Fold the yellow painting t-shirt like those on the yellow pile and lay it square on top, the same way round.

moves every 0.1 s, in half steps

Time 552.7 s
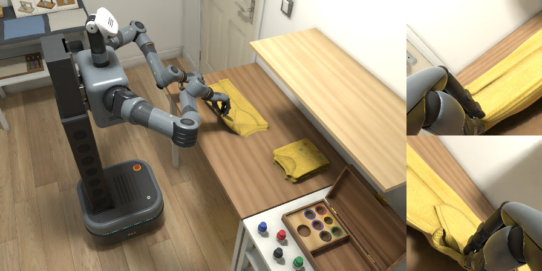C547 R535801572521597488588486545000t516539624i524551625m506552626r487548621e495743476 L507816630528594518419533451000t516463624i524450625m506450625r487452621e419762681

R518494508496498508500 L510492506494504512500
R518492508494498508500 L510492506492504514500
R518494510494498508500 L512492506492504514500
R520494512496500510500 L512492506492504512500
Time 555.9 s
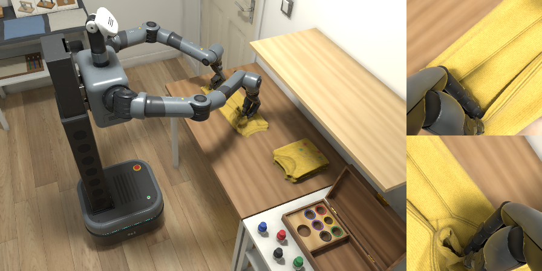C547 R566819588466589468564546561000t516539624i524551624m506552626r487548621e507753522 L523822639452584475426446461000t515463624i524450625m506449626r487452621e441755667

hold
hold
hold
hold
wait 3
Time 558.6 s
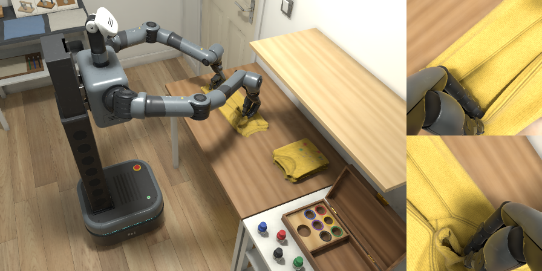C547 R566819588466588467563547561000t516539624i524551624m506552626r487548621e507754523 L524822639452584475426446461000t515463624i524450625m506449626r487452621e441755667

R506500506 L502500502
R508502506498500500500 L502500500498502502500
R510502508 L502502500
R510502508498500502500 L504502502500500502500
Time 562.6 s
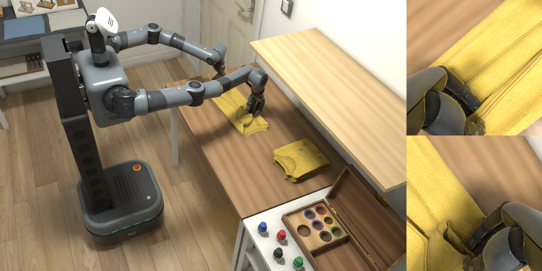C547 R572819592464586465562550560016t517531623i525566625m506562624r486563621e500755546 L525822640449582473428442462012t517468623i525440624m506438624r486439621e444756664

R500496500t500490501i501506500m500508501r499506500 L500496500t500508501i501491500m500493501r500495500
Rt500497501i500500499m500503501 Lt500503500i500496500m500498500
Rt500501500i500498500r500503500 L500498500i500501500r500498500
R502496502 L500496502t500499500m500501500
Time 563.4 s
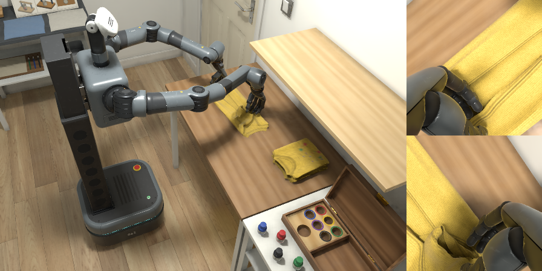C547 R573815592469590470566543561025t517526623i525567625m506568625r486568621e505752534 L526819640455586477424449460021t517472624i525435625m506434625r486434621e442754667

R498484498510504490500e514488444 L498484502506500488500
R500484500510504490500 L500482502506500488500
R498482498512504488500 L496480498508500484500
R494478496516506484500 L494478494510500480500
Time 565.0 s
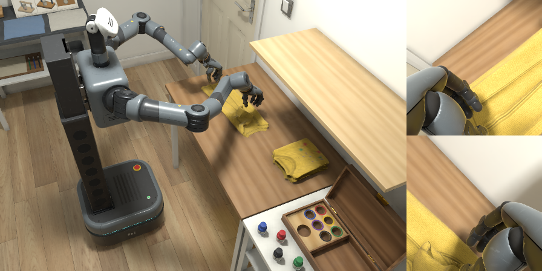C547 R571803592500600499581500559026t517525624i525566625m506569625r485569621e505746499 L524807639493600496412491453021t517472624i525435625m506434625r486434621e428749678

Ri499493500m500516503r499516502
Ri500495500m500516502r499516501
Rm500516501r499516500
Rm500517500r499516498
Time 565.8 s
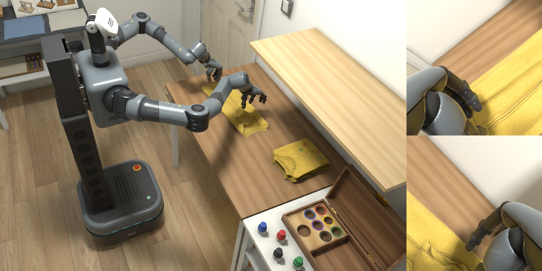C547 R571803592500600499581500559059t514508623i524558625m506610626r482610619e505746499 L524807639493600496412491453021t517472624i525435625m506434625r486434621e428749678

Rm500516494r498515493
Rm500516493r498515492
Rm500516492r499513492
R498508500502498500500m500514492r499510494
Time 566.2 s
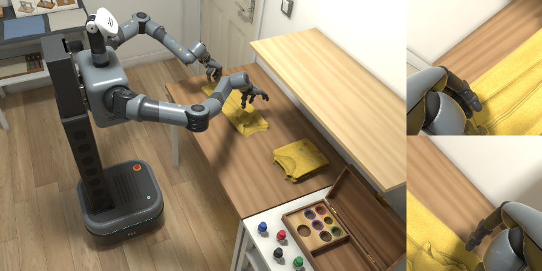C547 R571803592500600499581500559069t514508623i524558625m506631618r480629609e505746499 L524807639493600496412491453021t517472624i525435625m506434625r486434621e428749678

R496516500m500511493r499507495
R494522498502498498500m500508495r499505496
R492526498502496498500m500506496r499505497
R492526498m500505497
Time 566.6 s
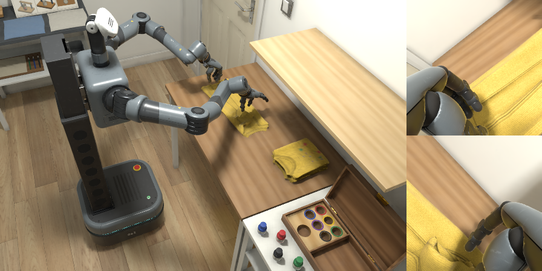C547 R569808591501600501579498561076t514508624i524558625m506644610r479639603e505749498 L524807639493600496412491453021t517472624i525435625m506434625r486434621e428749678

R492526500502496500500r500502499
R494524500502496498500
R496518500
R496510498
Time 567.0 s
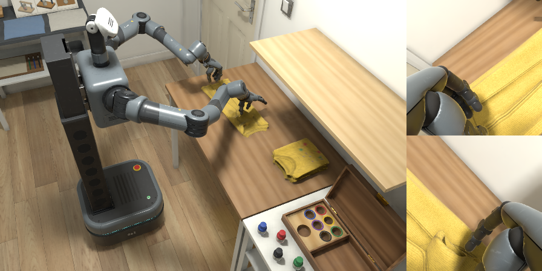C547 R568813591502600502578497563077t514508623i524558625m506646608r479639603e504751497 L524807639492600496412491453021t517472624i525435625m506434625r486434621e428749678

hold
R500500500500498500500
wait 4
R500498500
hold
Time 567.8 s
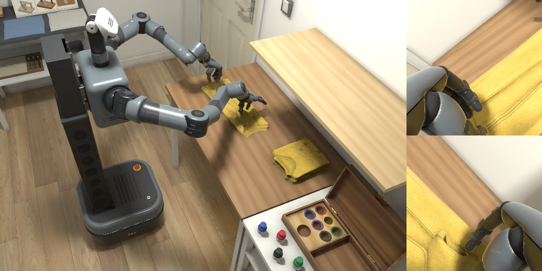C547 R568813591502600502577497563077t514508623i524558625m506646608r479639603e504751497 L524807639493600496412491453021t517472624i525435625m506434625r486434621e428749678

R500498500
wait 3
R500502500
R500506500
R500510502
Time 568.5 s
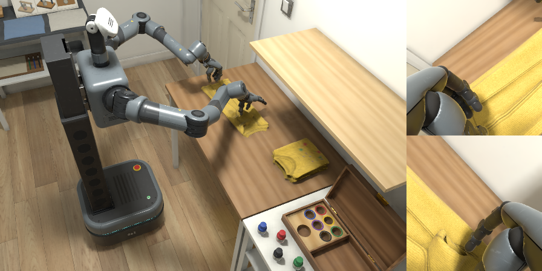C547 R568814591502600502577497563077t514508623i524558625m506646608r479639603e504752497 L524807639493600496412491453021t517472624i525435625m506434625r486434621e428749678

R500512502
R500512502
R500512500500502498500
R500510500
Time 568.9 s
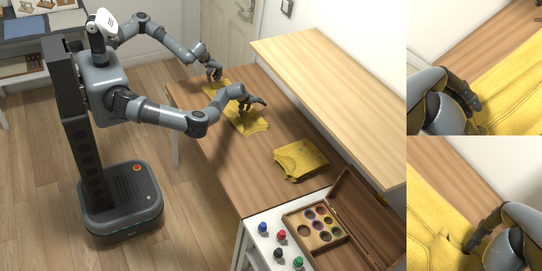C547 R568817592503600502578497563077t514508623i524558625m506646608r479639603e504753497 L524807639493600496412491453021t517472624i525435625m506434625r486434621e428749678

R500512500
R500512502
R498510500
R498510498
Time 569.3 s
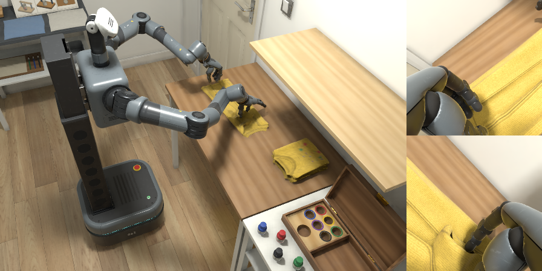C547 R568819592503600502578497563077t514508623i524558625m506646608r479639603e504754498 L524807639492600496412491453021t517472624i525435625m506434625r486434621e428749678

R498510498
R498510498
R498510498
R498508498
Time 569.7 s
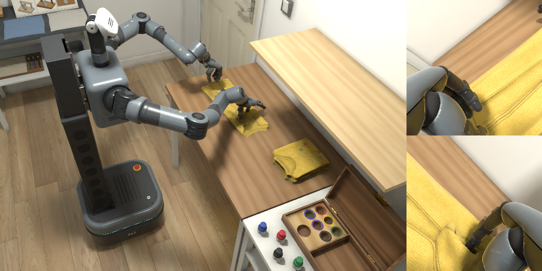C547 R568821591503600502578497563077t514508623i524558625m506646608r479639603e504756497 L524807639493600496412491453021t517472624i525435625m506434625r486434621e428749678

R498504498
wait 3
R500502500
hold
R500502500
R500502500
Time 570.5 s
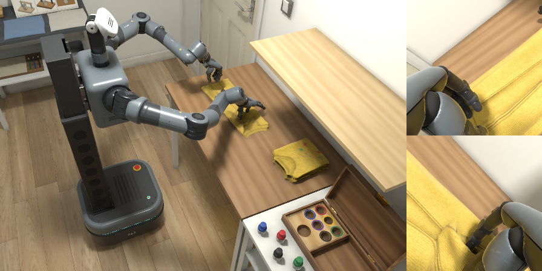C547 R568822591503600502578497563077t514508623i524558625m506646608r479639603e504756497 L524806639493600496412491453021t517472624i525435625m506434625r486434621e428749678

R500504500
hold
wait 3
Ri501507500
Ri501508500
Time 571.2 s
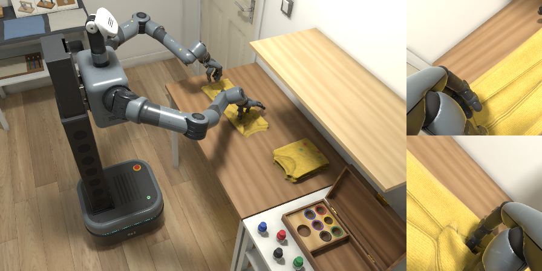C547 R568822591503600502578497563077t514508623i525558625m506646608r479639603e504756497 L524806639493600496412491453021t517472624i525435625m506434625r486434621e428749678

Ri501516503
Ri501516503
Ri501516502
Ri502517500
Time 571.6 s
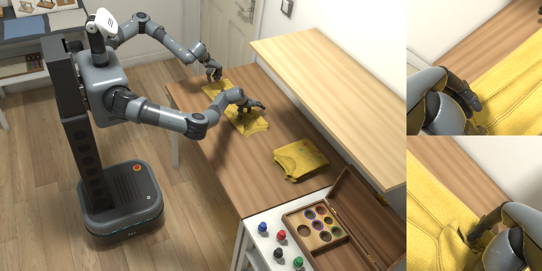C547 R568822591503600502578497563087t514508623i526578628m506646608r479639603e504756497 L524806639493600496412491453021t517472624i525435625m506434625r486434621e428749678

Ri502517499
Ri502516498
Ri502516497
R500502500i501514497
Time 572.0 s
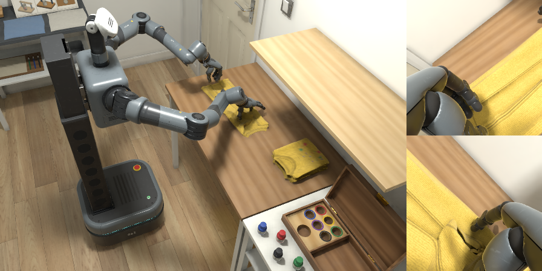C547 R568822591503600502578497563096t514508623i528595626m506646608r479639603e504756497 L524806639493600496412491453021t517472624i525435625m506434625r486434621e428749678

hold
Ri501506498
Ri501506498
hold
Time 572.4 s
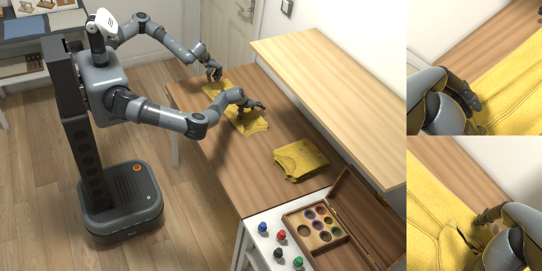C547 R568822591503600502578497563096t514508623i529608623m506646608r479639603e504756497 L524806639493600496412491453021t517472624i525435625m506434625r486434621e428749678

Ri500502500
Ri500502499
hold
hold
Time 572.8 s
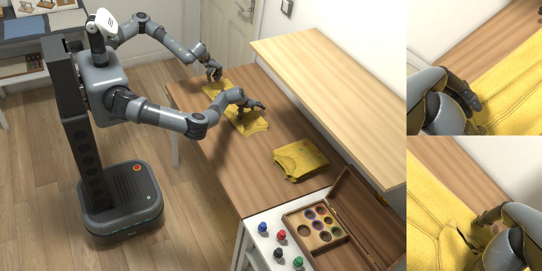C547 R568822591502600502578497563096t514508623i529607623m506646608r479639603e504756497 L524806639493600496412491453021t517472624i525435625m506434625r486434621e428749678

hold
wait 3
R500490498
R500476498
R502466496
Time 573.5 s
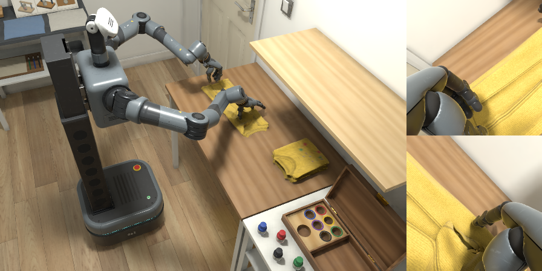C547 R568821591502600502578497563096t514508623i529607623m506646608r479639603e504755497 L524807639492600496412491453021t517472624i525435625m506434625r486434621e428749678

R504464492
R508466486
R506476486
hold
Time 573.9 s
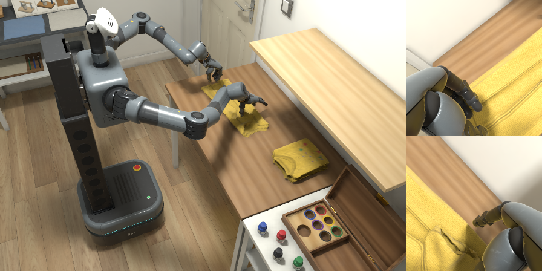C547 R569813588503600502578497563096t514508623i529607623m506646608r479639603e504752494 L524806639493600496412491453021t517472624i525435625m506434625r486434621e428749678

hold
R500500500i500498501
Ri500501500
Ri499489504
Ri498484504
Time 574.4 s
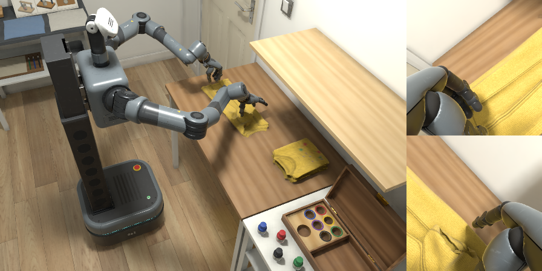C547 R569813588503600502578497563096t514508623i528600625m506646608r479639603e504752494 L524806639493600496412491453021t517472624i525435625m506434625r486434621e428749678

Ri498484504
Ri498484502
Ri498483501
Ri498483500
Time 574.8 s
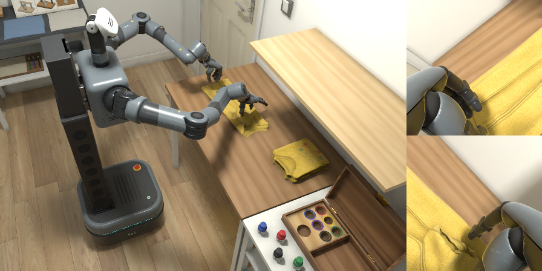C547 R569813588503600502578497563087t514508623i526578629m506646608r479639603e504752494 L524807639493600496412491453021t517472624i525435625m506434625r486434621e428749678

Ri498483499
Ri499486498
Ri499489498
Ri499492498
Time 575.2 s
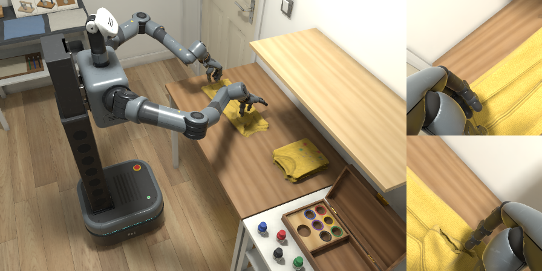C547 R569813588503600502578497563079t514508623i525562627m506646608r479639603e504752494 L524807639493600496412491453021t517472624i525435625m506434625r486434621e428749678

Ri500494498
Ri500496498
hold
R500500498
hold
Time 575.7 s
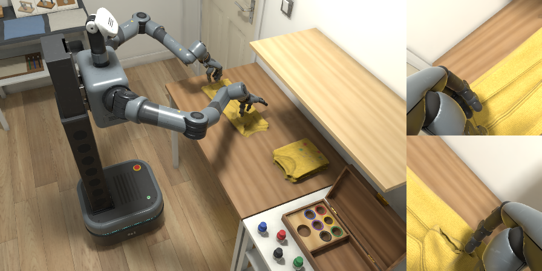C547 R569813588503600502578497563076t514508623i524555624m506646608r479639603e503752494 L524807639493600496412491453021t517472624i525435625m506434625r486434621e428749678

hold
hold
R500500502500502500500
R500502504500506502500
R498504506498510502500
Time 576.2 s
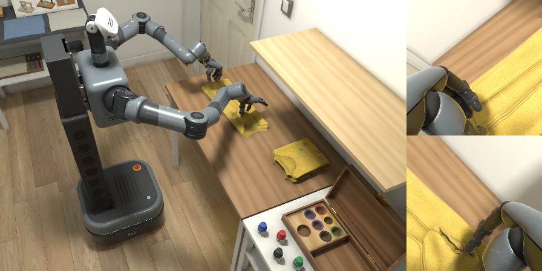C547 R569813588502600502579497561076t514508623i524555624m506646608r479639603e504752495 L524806639493600496412491453021t517472624i525435625m506434625r486434621e428749678

R498504506498510502500
R500506506498510502500
R500506504498510502500
R498504506498510502500
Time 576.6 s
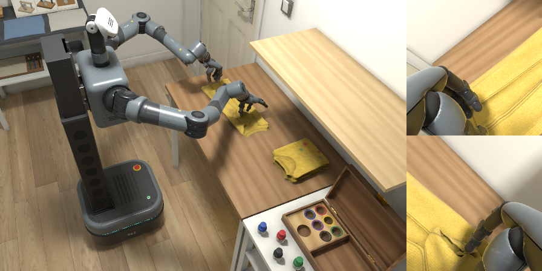C547 R569815590500600500584499555076t514508623i524555624m506646608r479639603e504753497 L524807639493600496412491453021t517472624i525435625m506434625r486434621e428749678

R498504506498510502500
R500506504
R500510502500502500500
R498512500500502500500
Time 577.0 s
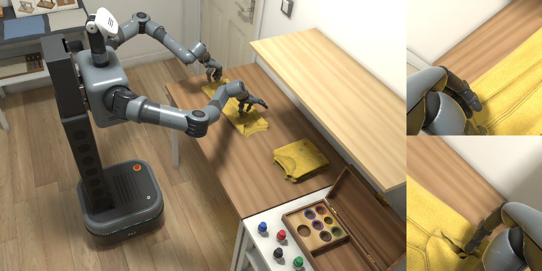C547 R569816591499600500586501550076t514508623i524555624m506646608r479639603e505754499 L524807639493600496412491453021t517472624i525435625m506434625r486434621e428749678

R498512498
R500510500
R500510500
R500510500
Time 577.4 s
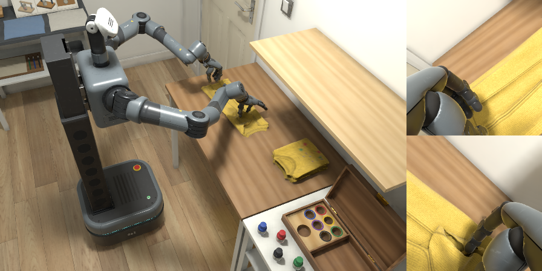C547 R569819590499600500587501550076t514508623i524555624m506646608r479639603e505755499 L524807639493600496412491453021t517472624i525435625m506434625r486434621e428749678

R500512500
R500512500
R500510500
R500506500
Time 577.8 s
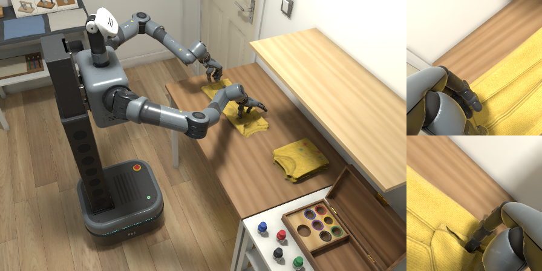C547 R569821590499600500587501550076t514508623i524555624m506646608r479639603e505757499 L524807639493600496412491453021t517472624i525435625m506434625r486434621e428749678

hold
hold
hold
R498502500
R498506500
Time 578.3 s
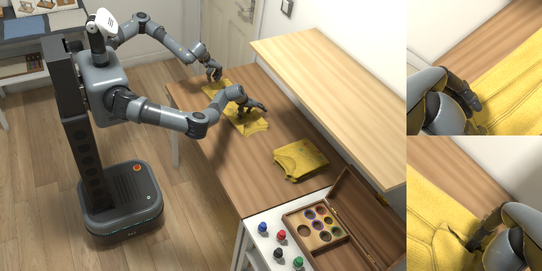C547 R569822590499600500587501550076t514508623i524555624m506646608r479639603e505757499 L524807639493600496412491453021t517472624i525435625m506434625r486434621e428749678

R500508500
R500506500
R500506500
R500508500
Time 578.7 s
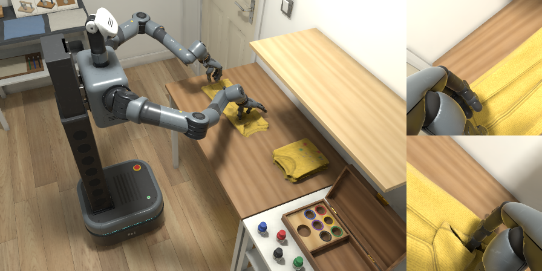C547 R569822591500600500587501550076t514508623i524555624m506646608r479639603e504757500 L524806639493600496412491453021t517472624i525435625m506434625r486434621e428749678

hold
R498508498
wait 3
Ri501507500
hold
Ri501516503
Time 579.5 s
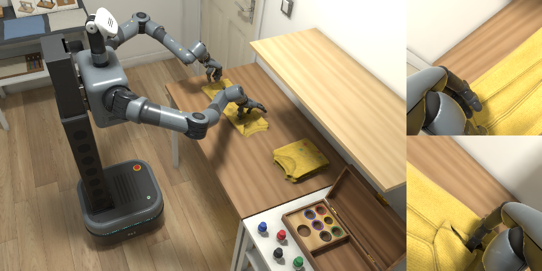C547 R569823590500600500587501550077t514508623i524557623m506646608r479639603e504758500 L524806639493600496412491453021t517472624i525435625m506434625r486434621e428749678

Ri501516503
Ri501516503
Ri501516502
Ri501516502
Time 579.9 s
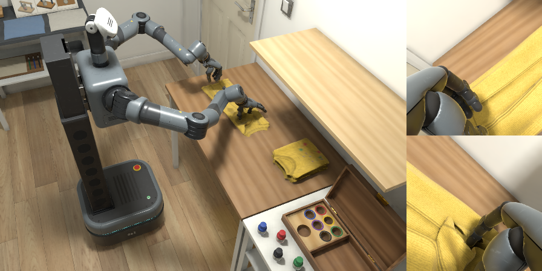C547 R568822590500600500587500550081t514509623i525569626m506646608r479639603e504757499 L524806639493600496412492453021t517472624i525435625m506434625r486434621e428749678

Ri501516501
Ri502516501
Ri502516500
Ri502516499
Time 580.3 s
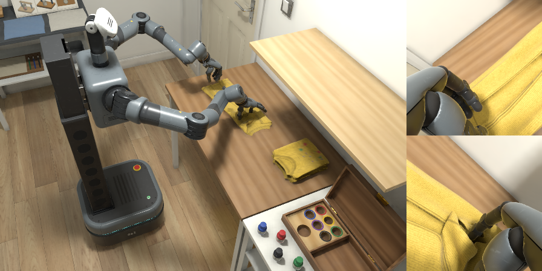C547 R568822591500600500587500550088t514509623i527581627m506646608r479639603e504757499 L524806639493600496412492453021t517472624i525435625m506434625r486434621e428749678

Ri502516499
Ri502516498
Ri502516497
Ri502516497
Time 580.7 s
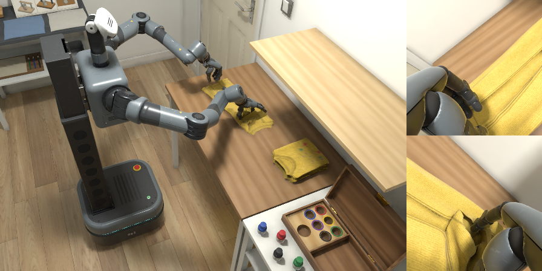C547 R568822591500600500587500550096t514509623i528597625m506646608r479639603e504758499 L524806639493600496412492453021t517472624i525435625m506434625r486434621e428749678

Ri502516496
Ri502516495
Ri502515494
Ri501511495
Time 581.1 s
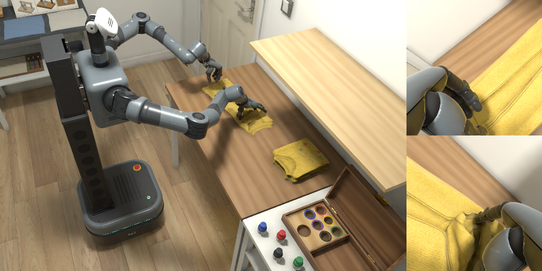C547 R569823591499600500587501550096t514509623i530616619m506646608r479639603e505758500 L524806639493600496412491453021t517472624i525435625m506434625r486434621e428749678

hold
hold
Ri500501499
hold
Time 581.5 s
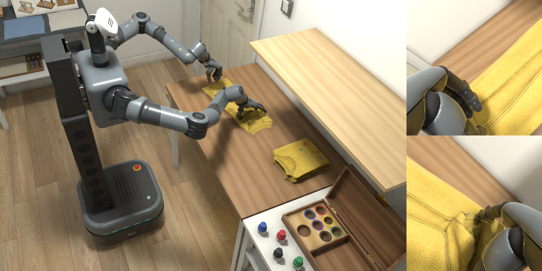C547 R569823591499600499587501550096t514509623i530619617m506646608r479639603e505758500 L524806639493600496412491453021t517472624i525435625m506434625r486434621e428749678

hold
hold
hold
R500490498
R500474498
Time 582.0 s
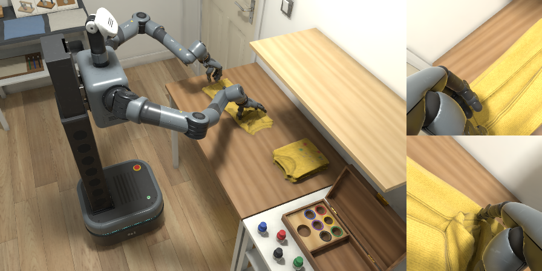C547 R568822590499600499587501550096t514509623i531620617m506646608r479639603e505757500 L524806639493600496412491453021t517472624i525435625m506434625r486434621e428749678

R502460498
R502456496
R502458494
R504462494
